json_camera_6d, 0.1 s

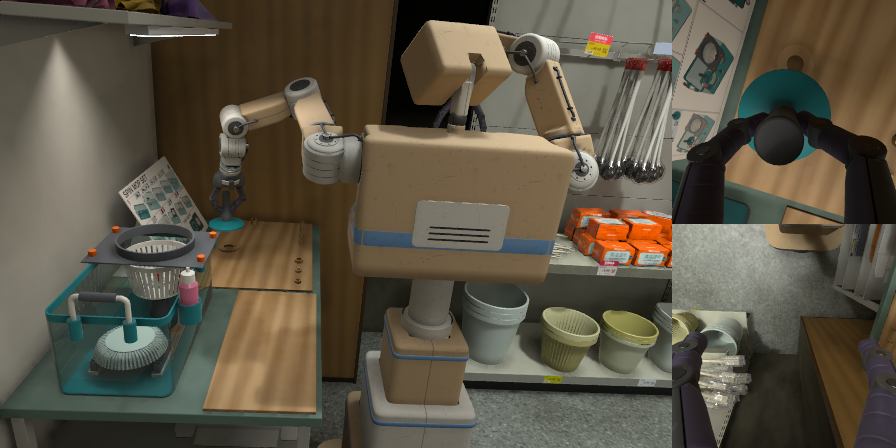R 363 -275 1420, -7 93 36, -100 -5 -6, 126, tips 0 -74 146, 0 74 147. L -338 -49 1489, -21 72 66, 92 -7 38, 18, tips 0 16 145, 0 -18 146. Base. Camera 711, 7 -93 -37
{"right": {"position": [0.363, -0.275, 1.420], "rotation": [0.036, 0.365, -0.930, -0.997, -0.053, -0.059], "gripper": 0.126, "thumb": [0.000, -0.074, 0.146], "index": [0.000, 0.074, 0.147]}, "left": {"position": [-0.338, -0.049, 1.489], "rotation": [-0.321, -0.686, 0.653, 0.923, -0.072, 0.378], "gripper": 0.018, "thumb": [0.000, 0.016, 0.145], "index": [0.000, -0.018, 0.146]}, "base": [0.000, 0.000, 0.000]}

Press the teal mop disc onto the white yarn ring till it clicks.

{"right": {"position": [0.363, -0.275, 1.420], "rotation": [0.036, 0.368, -0.929, -0.997, -0.053, -0.059], "gripper": 0.126, "thumb": [0.000, -0.074, 0.146], "index": [0.000, 0.074, 0.147]}, "left": {"position": [-0.329, -0.059, 1.435], "rotation": [-0.447, -0.665, 0.598, 0.857, -0.127, 0.499], "gripper": 0.003, "thumb": [0.000, -0.012, 0.130], "index": [0.000, 0.022, 0.122]}, "base": [0.000, 0.000, 0.000]}
